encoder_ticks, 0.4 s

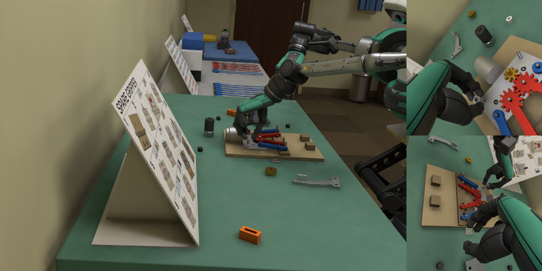R joints 103 52 -78 121 91 -65 9, 451 -50 131, 0 -1 -100, 49 87 -1, 22, tips 15 29 124, 24 65 125, 6 65 125, -10 41 66, -22 39 60. L joints 128 46 -123 102 80 -43 42, 599 149 55, 0 1 -100, -94 34 0, 7, tips 15 -34 124, 24 -55 125, 6 -57 125, -10 -43 56, -22 -42 51. Torso joints 181. Base. Camera 746 1239 446, -1 -94 -35, -100 -1 5
3218,2644,1164,3419,3089,1308,2149,22,15,29,124,24,65,125,6,65,125,-10,41,66,-22,39,60,3504,2574,649,3208,2960,1556,2523,7,15,-34,124,24,-55,125,6,-57,125,-10,-43,56,-22,-42,51,181,0,0,2048

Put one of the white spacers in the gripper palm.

3218,2644,1164,3419,3089,1308,2149,22,15,28,124,24,65,125,6,66,125,-10,41,66,-21,39,60,3496,2571,647,3207,2949,1562,2531,0,17,-45,121,22,-48,123,6,-52,123,-11,-44,55,-22,-42,51,181,0,0,2048
